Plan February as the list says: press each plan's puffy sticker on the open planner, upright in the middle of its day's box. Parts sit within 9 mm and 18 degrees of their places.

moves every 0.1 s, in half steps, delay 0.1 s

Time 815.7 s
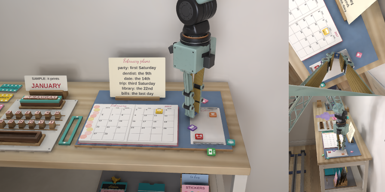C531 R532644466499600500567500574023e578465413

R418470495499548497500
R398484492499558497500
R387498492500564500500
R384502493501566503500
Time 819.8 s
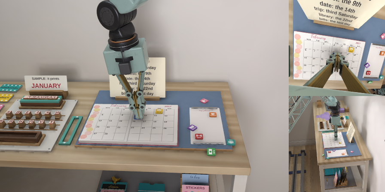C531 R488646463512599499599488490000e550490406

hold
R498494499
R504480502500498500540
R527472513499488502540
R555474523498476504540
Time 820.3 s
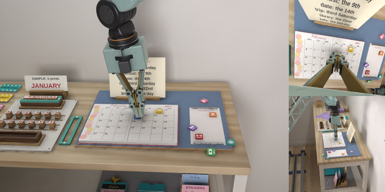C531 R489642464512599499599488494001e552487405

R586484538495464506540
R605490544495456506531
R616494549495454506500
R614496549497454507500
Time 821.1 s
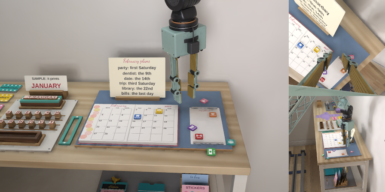C531 R534641483502600500583499555044e582470420

R582504536501466503500
R553504523500478500500
R522512510501488498500
R507518503
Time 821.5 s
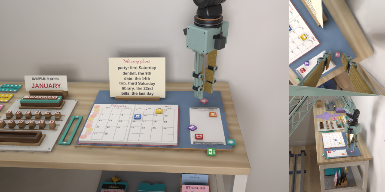C531 R546642488499600500572501570044e590468424

R500514500
R498506499
R498502499
hold
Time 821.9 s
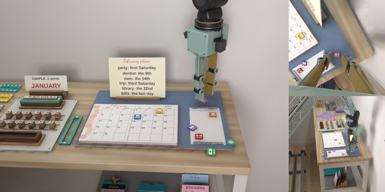C531 R546644488500600500571500570044e589469425

hold
hold
R500516500500502500500
R500530500500504500500
R500530500
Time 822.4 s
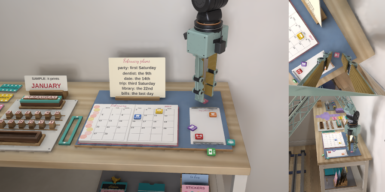C531 R546646488500600500572500569044e589470425

R500514500500502500475
R500504500
hold
hold
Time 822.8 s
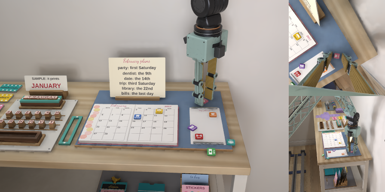C531 R546649488500600500573500568036e588472427

hold
hold
R500500500
R500488500500500500494
R496472498500504500500
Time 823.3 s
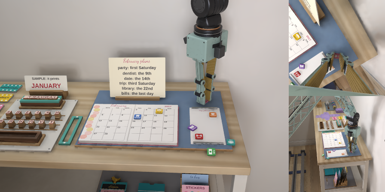C531 R546649488500600500573500568023e588472426

R475460488500522500500
R447460477498544499500
R426474470499562497500
R418488468499570497500
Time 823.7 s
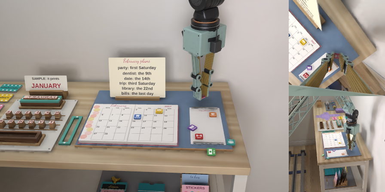C531 R539641485500600500586500551023e584469421

R414498467500572500500
R414498467501572503500
R415498465501572503500
R415498465501572503500
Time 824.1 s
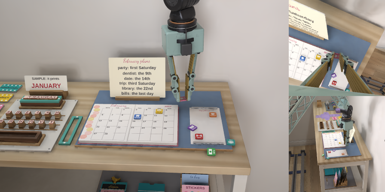C531 R521640478501600500600499500023e574472415

R415500465501572503500
R416498468501574503500
R414500467501574503500
R415502465499572502500
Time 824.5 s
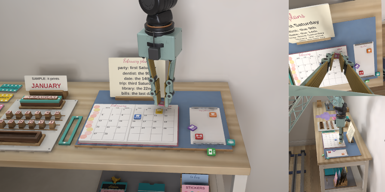C531 R506640472501600500589499455023e566475411

R415502465501572503500
R415504465501574503500
R414506467501574503500
R416506468501572503500
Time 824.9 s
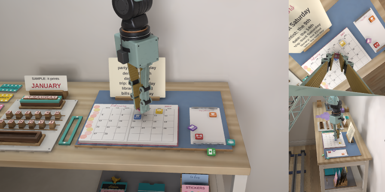C531 R486640464502600500548499412023e554483404

R415506465500572504500
R424506469501566503500
R442504478501550503500
R463508485501532503500
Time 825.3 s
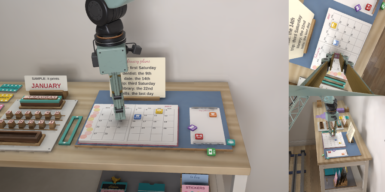C531 R469641457502600500500500400023e546491400

R484512492500514504500
R496514498
R502510501
hold
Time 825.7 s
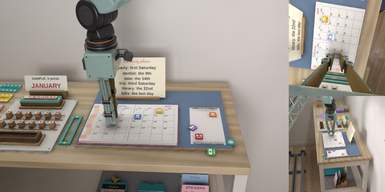C531 R466643456500600500490500400023e545492399

hold
R501508503
R500514504
R500514504
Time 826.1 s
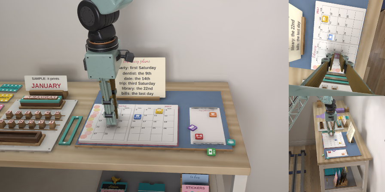C531 R466644456500600500491500400023e545493400

R499506502500500500510
R500502500
hold
hold
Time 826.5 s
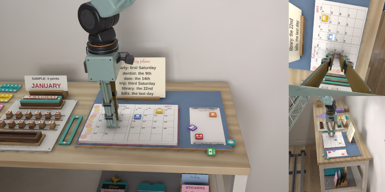C531 R466646457500600500491500400027e544494401

R500500500
R500492500
R500484500500500500467
R500484500
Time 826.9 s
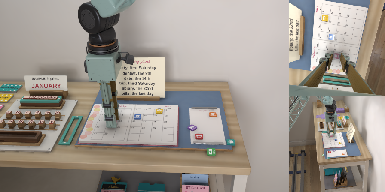C531 R466645457500600500491500400033e545493400

hold
hold
hold
hold
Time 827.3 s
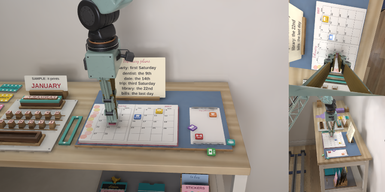C531 R466643457500600500491500400000e545492400

R500502500498500499500
R500504496487500500500
R499508493477500502500
R500510496481500502500
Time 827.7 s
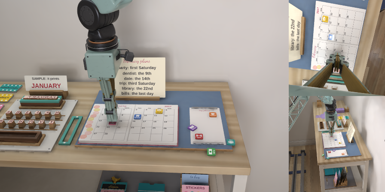C531 R466644456500600497491497400000e545494401

R499508497
R499508497497500501500
R499508502
R499506502
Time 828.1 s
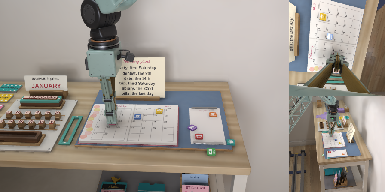C531 R466646455499599488491488401000e545498405

hold
hold
hold
R500492500
R505480498500500500540
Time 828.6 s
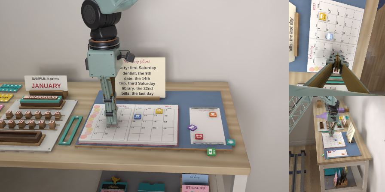C531 R466645456499599488491488401000e545498405

R530472492502502501540
R562476485503502499540
R596482474503502499540
R616488468503502499536
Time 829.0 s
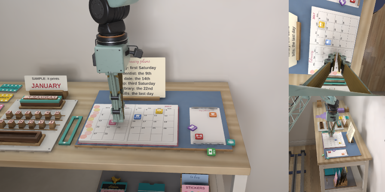C531 R477641452499599490490490401022e552485403

R627492464503504497500
R627494464504504495500
R627498464504502495500
R627498464503502495500
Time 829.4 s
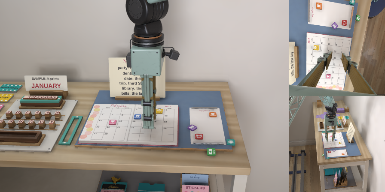C531 R503640445497600494487494401044e564466399

R627498464503502495500
R627500464503502495500
R627502464503504495500
R627504464501504494500
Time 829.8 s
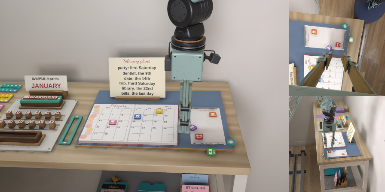C531 R530640437497600498485497401044e576454397

R625504463501502494500
R619506467503502495500
R591504474
R560504484501502494500
